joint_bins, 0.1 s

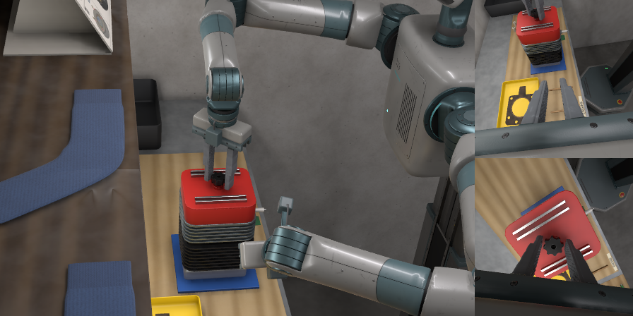R joints 94 17 -96 105 -87 85 -143, 541 -2 276, 0 -1 -100, -76 64 0, 45. L joints 77 77 -79 109 -53 68 -67, 502 323 326, 0 -71 -71, -100 0 0, 24. Torso joints 883. Base. Camera 796 1455 1394, -16 -80 -58, -99 15 6

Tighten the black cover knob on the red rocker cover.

128 128 128 127 129 128 161 9 128 128 128 128 128 128 128 48 128 128 128 128
